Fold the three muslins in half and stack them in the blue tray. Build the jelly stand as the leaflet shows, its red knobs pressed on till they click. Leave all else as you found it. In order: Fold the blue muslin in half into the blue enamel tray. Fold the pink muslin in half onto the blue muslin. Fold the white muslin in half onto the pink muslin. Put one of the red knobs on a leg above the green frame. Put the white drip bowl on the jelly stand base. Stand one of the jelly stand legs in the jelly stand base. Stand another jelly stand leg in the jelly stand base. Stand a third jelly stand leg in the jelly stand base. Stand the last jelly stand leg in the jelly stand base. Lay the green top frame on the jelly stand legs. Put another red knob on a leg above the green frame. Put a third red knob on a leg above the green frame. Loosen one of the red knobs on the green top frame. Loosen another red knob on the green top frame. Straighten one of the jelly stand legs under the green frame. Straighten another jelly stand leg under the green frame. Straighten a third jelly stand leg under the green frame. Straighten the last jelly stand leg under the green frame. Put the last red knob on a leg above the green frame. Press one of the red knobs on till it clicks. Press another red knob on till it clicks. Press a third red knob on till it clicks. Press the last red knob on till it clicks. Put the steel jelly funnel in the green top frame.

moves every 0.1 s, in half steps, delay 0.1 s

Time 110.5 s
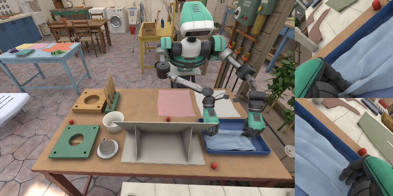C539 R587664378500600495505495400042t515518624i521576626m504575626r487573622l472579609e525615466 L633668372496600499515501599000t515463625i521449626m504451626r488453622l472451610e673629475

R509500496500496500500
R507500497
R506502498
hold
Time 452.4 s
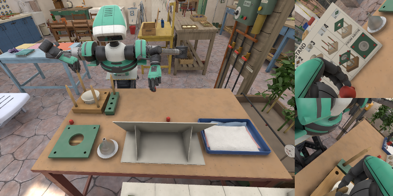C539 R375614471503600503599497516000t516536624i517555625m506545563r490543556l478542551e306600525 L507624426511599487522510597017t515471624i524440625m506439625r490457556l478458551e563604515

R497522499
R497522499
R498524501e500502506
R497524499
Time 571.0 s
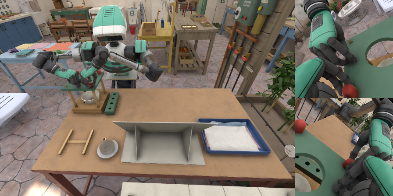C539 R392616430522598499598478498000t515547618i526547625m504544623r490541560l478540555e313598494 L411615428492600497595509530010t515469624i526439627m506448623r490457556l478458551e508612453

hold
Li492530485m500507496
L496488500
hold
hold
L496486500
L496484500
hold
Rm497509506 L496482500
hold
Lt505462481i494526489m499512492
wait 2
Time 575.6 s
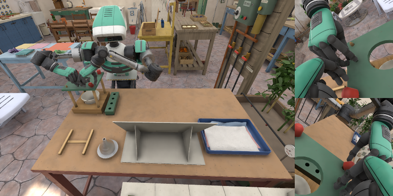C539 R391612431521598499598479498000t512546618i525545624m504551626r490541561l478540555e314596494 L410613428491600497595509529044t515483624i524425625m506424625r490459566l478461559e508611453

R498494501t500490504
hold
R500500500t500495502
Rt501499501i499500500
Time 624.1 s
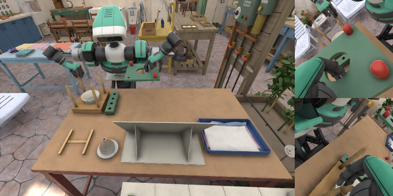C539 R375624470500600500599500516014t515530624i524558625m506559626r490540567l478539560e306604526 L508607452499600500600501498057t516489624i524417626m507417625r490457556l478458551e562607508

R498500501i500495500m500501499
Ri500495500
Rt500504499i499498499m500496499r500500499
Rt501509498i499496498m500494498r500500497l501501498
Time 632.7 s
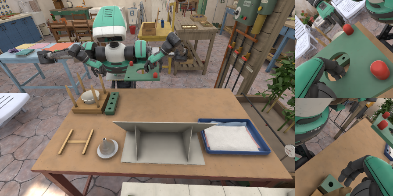C539 R413623470500600500599500516028t515525624i524568625m506569625r490540566l479539560e314597492 L508607452499600500600501498057t515489624i524417626m507416625r490457556l478458551e562607508

hold
hold
hold
Rt500505500i500496500m500496500
hold
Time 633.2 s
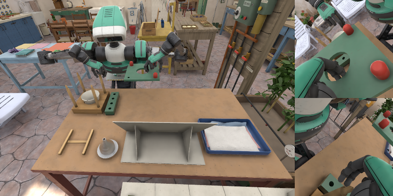C539 R413624470500600500599500516027t515526624i524568625m506568625r490540566l479539560e314597492 L508607452499600500600501498057t515489624i524417626m507417625r490457556l478458551e562607508

Ri500496500m500496500
Rt500504500i500496500m500496500
Ri500496500m500496500
Rt500498500i500496500m500496500
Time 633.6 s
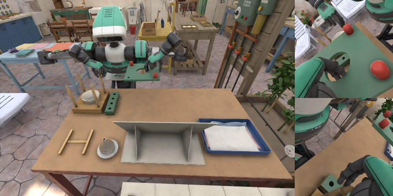C539 R413624470500600500599500516016t515531624i524562625m506562625r490540566l479539560e314597492 L508607452499600500600501498057t515489624i524417626m507416625r490457556l478458551e562607508

Ri500496500m500496500
Ri500496500m500495500
R498500501t500499500i500496500m500501500
Ri500495500
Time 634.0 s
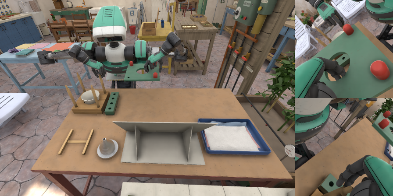C539 R413624470500600500599500516015t515528624i524557625m506559625r490540566l479539560e314597492 L508607452499600500600501498057t515489624i524417626m507417625r490457556l478458551e562607508

Ri500495500
hold
Rt501508499i499498499m500496499r500500499l500501499
Rt501515496i498495497m500492497r500500497l500500498
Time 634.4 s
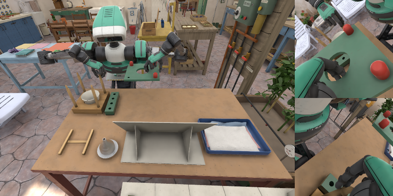C539 R413624470500600500599500516012t515530624i524553625m506560625r490540566l479539560e314597492 L508607452499600500600501498057t515489624i524417626m507417625r490457556l478458551e562607508

Rt501517495i498494497m500492497l501500497
Rt500511496i499496498r500500497l501500497
Rt500510497r500500497
Rt500510497r500500497l500500497
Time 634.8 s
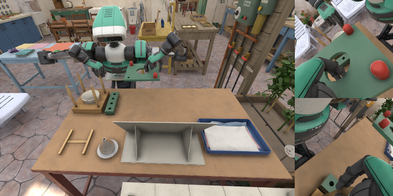C539 R413624470500600500599500516008t516533623i523552624m506559625r490540562l479539556e314597492 L508607452499600500600501498057t515489624i524417626m507417625r490457556l478458551e562607508

Rt500511497m499492497r500500497
Lt504457488i498523497
Rt500512497i500496499r500501497l500501498
hold
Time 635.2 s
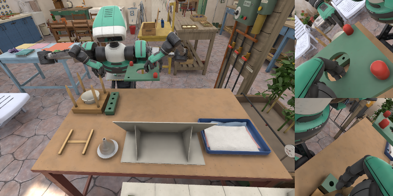C539 R413624470500600500599500516008t516533624i523552624m506559625r490540560l479539554e314597492 L508607452499600500600501498057t515489624i524417626m507416625r490457556l478458551e562607508

Ri499496499m500491496r500501498l500501498
Rt499510497i499498500m500492497r500501498l500501499
R500498500
R500496500
Rm500491496r499501499l500501499
R500494500t499512497i499497499m500490496
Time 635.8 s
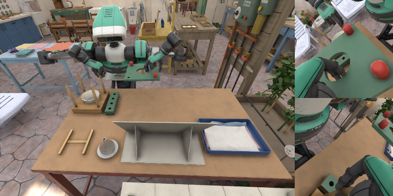C539 R413624470500600500599500516007t516533624i523551625m506560626r490542556l478541552e314597492 L508607452499600500600501498057t515489624i524417626m507417625r490457556l478458551e562607508

Rt499513496i499496498m500489495r499502499
Rt499515495i499495498m500488495r500501500
Rt499517494m499487494
Ri500498499
Rm499486493
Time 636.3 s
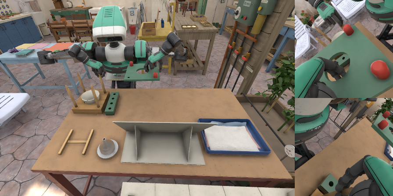C539 R413623470500600500599500516004t516535624i522548624m506560626r490543556l478542551e315597492 L508607452499600500600501498057t515489624i524417626m507417625r490457556l478458551e562607508

Rt500508498m500492497
R502500499t500499500i500501500m501500500
Rt500499500i500502501m501501500
R501504497t500498500i500503501m500502500
R501504497t500498500i500503501m500502500
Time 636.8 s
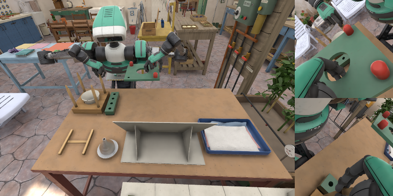C539 R414623470500600500599500516007t516533624i523549624m506561626r490543556l478542551e315597492 L508607452499600500600501498057t515489624i524417626m507417625r490457556l478458551e562607508

Rt500497500i500503500m500502500
Rt500492500i501516500m500507499r500498503l500499503
Rt499493500i501520500m500506499r500497504
Rt499497500i501516501r500498506l501498506
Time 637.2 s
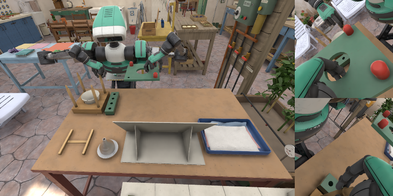C539 R414624470500600500599500516021t516527624i523559624m506566626r490542558l478541552e315597492 L508607452499600500600501498057t515489624i524417626m507417625r490457556l478458551e562607508

Ri500505501m500501500l500499503
Rl500500503
R499500498r500500502l500500502
R499500496r500500502
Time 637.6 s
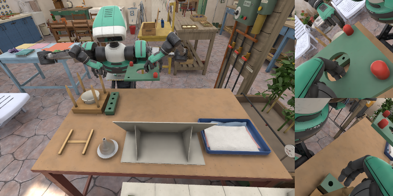C539 R414624470500600500599500516028t515526624i524569625m506569625r490540563l478540557e315597492 L508607452499600500600501498057t515489624i524417626m507417625r490457556l478458551e562607508

R500500494r500500502
Rr500500502l501500501
R499498498
hold
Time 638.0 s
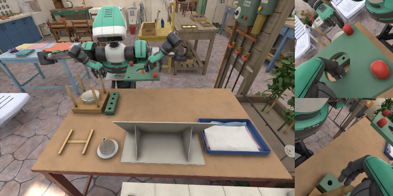C539 R414624468500600500599500516028t515526624i524568625m506569625r490540565l478540558e315597491 L508607452499600500600501498057t515489624i524417626m507417625r490457556l478458551e562607508

Rl500499501
R500500500
hold
Rt500505500i500496500m500495500
hold
Ri500496500m500495500
Rt500504500i500496500m500495500
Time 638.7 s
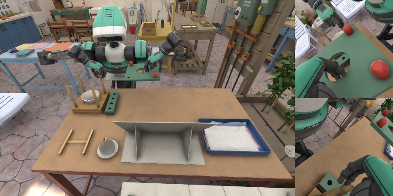C539 R414624468500600500599500516019t515530624i524565625m506564625r490540566l478539560e315597491 L508607452499600500600501498057t515489624i524417626m507417625r490457556l478458551e562607508

Ri500496500m500495500
Rt500504500i500496500m500495500
Rt500499500i500496500m500499500
Ri500496500
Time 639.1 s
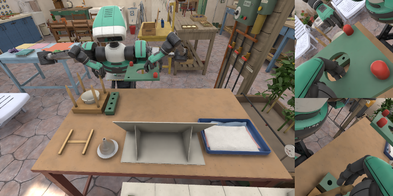C539 R414624468500600500599500516013t515532625i524560625m506560626r490540566l478539560e315597491 L508607452499600500600501498057t515489624i524417626m507417625r490457556l478458551e562607508

Ri500495500
Rt500502500i500499500m500498499
Rt500508498i499498499m500496498r500500499l501501499
Rt501512497i499497498m500494498r500500497l501500497
Rt501512497i499495498m500494498l501500497
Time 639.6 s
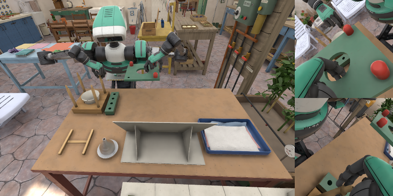C539 R414624468500600500599500516012t515532624i523558625m506559625r490540565l479539559e315597491 L508607452499600500600501498057t515489624i524417626m507417625r490457556l478458551e562607508

Rt501512496r500500497l501500497
Rr500500497l501501497
Rm499494497
Rt501511497r500500497l500500498
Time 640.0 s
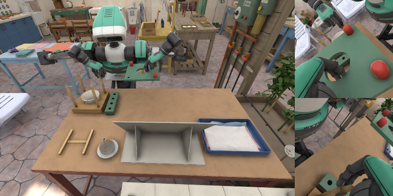C539 R414624468500600500599500516010t515533624i524558625m506559625r490540561l479540555e315597491 L508607452499600500600501498057t515489624i524417626m507417625r490457556l478458551e562607508

Rl500500498
Rr500501497l500500498
hold
hold
R500496500r500501499l500501499
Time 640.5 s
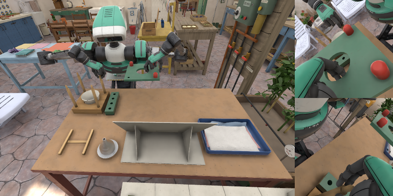C539 R414624468500600500599500516010t515533624i524558625m506559625r490541557l479540552e315597491 L508607452499600500600501498057t515489624i524417626m507417625r490457556l478458551e562607508

R500494500
hold
R498494501t500513496i499494498m500494497r499501499l500501499
Rt500515495i499493497m500493497
Rt500516494i498492497m500492496r499501499
R501496502
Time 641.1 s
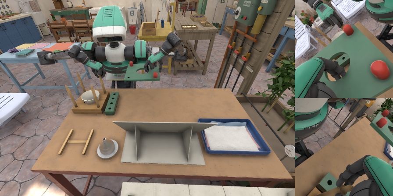C539 R414624468500600500599500516010t515534624i523557625m506559625r490543556l478542551e315597491 L508607452499600500600501498057t515489624i524417626m507417625r490457556l478458551e562607508

Rr500501500
Rt501515495
R501496504
R502496506
R503496507
R500496506
R500496504
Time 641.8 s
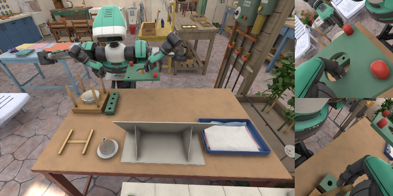C539 R414624469500600500599500516010t515534624i523557625m506559625r490543556l478542551e315597491 L508607452499600500600501498057t515489624i524417626m507417625r490457556l478458551e562607508

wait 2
R501498502
R501502502t500513496i499494498m500493497
Rt499510497i499495499m500494498
hold
Rt500511496i499495498
Rt500513496i499494498m500493497
Rt500515495i499494497m500492496
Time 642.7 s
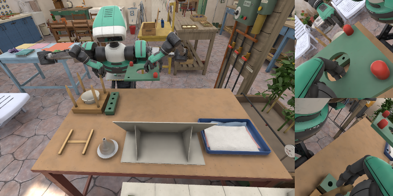C539 R414624470500600500599500516012t515532624i524558626m506560626r490543556l478542551e315597491 L508607452499600500600501498057t515489624i524417626m507417625r490457556l478458551e562607508

Rt500508498i499497499m500496498
Rt500499500i500500501m500500501
Ri500501500m500501500
Rt500498500i500502500m500502500
Rt500498500i500502500m500502500
Rt500498500i500503500m500503500
Rt500492500i500510500m500509500r500498503l500499503
Rt500494500i500510500r500497504
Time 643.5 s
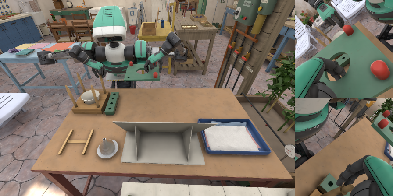C539 R414624470500600500599500516018t515529624i523561625m506563626r490543556l478542551e315597491 L508607452499600500600501498057t515489624i524417626m507417625r490457556l478458551e562607508

Rm500506500r500498506l501498506
Rl500499504
Rt500499500l500500503
Rr500500502l500500502
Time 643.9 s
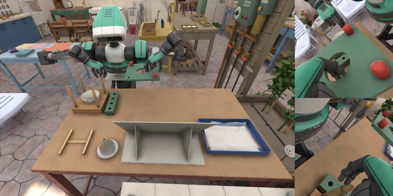C539 R414624470500600500599500516031t515524624i524570626m506570626r490540562l478539556e315597491 L508607452499600500600501498057t515489624i524417626m507417625r490457556l478458551e562607508

Rr500500502
Rr500500502
Rr500500502l501500501
hold
Rl501500501
R500496500
R500486500e499486503
R500474500e504484499
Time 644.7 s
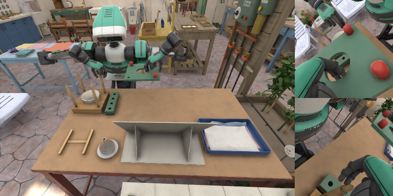C539 R414623469500600500599500516032t515523624i524570626m506570626r490540566l479539559e315597491 L508607452499600500600501498057t515489624i524417626m507417625r490457556l478458551e562607508

R500458500 Le501494504
R499446498
R498440479 Lt502457488i498523496m499523492
R497446458
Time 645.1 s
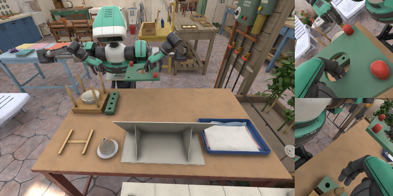C539 R414615469500600500599500516032t515523624i524570626m506570626r490540566l479539559e317593489 L508607452499600500600501498057t515489624i524417626m507417625r490457556l478458551e562607509

R496460435
R497478424
R496490418e524494467
R496498416e525494469
